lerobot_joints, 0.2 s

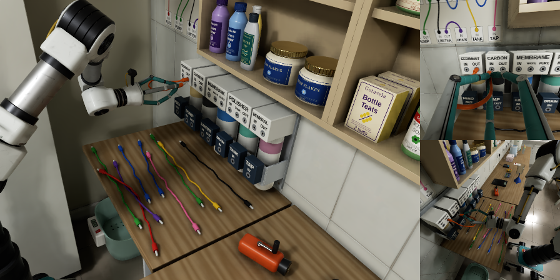R joints 140 -4 -129 112 -146 80 78, 688 79 279, 100 6 -3, 4 -85 -53, 3, tips 0 -7 199, 8 3 199, -8 4 200. Torso joints 288. Base. Camera 126 -899 780, 51 67 -54, 82 -57 8
{"j1.pos": 140.2, "j2.pos": -4.1, "j3.pos": -128.6, "j4.pos": 112.3, "j5.pos": -145.5, "j6.pos": 80.2, "j7.pos": 77.9, "grip.pos": 2, "thumb_x.pos": 0.0, "thumb_y.pos": -6.6, "thumb_z.pos": 198.6, "index_x.pos": 7.7, "index_y.pos": 2.7, "index_z.pos": 199.4, "middle_x.pos": -8.3, "middle_y.pos": 4.1, "middle_z.pos": 199.9, "t1.pos": 288.5, "forward.pos": 0.0, "left.pos": 0.0, "turn_left.pos": 0.0}

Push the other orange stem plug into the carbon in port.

{"j1.pos": 137.9, "j2.pos": -5.5, "j3.pos": -131.7, "j4.pos": 108.7, "j5.pos": -149.0, "j6.pos": 79.6, "j7.pos": 77.2, "grip.pos": 6, "thumb_x.pos": 0.0, "thumb_y.pos": 6.2, "thumb_z.pos": 193.7, "index_x.pos": -11.5, "index_y.pos": -6.3, "index_z.pos": 191.3, "middle_x.pos": 12.7, "middle_y.pos": -6.9, "middle_z.pos": 190.8, "t1.pos": 289.2, "forward.pos": 0.0, "left.pos": 0.0, "turn_left.pos": 0.0}
